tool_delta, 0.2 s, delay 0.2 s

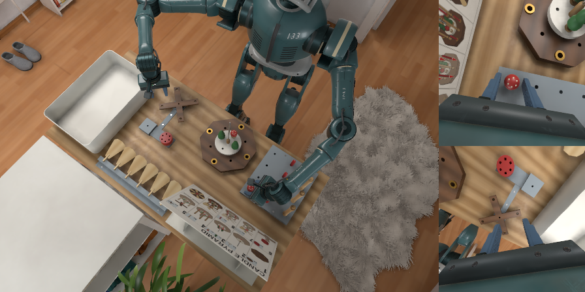R -253 1069 634, 1 100 0, -99 1 -15, 46. L 122 1207 272, -40 87 29, 58 0 81, 44. Base. Camera 2078, 0 94 35, 100 1 0

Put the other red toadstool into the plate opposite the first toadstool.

R500500500 L500500500500499500456 B500500500
